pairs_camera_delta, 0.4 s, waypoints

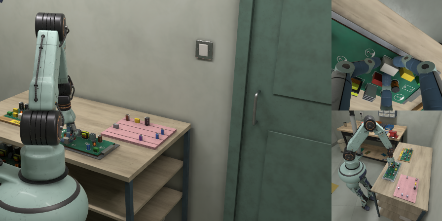R -447 127 1896, -2 91 41, -88 -20 43, 26, tips 0 -21 145, 18 10 145, -18 10 146. Base. Camera 918, 1 -92 -40

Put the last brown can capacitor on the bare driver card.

position x=+5 y=-39 z=-12 rotation rx=+0.0 ry=+0.2 rz=+0.1 grip=+4 thumb thumb_x=+0 thumb_y=-2 thumb_z=+0 index index_x=+0 index_y=+0 index_z=+0 middle middle_x=+0 middle_y=+0 middle_z=+0
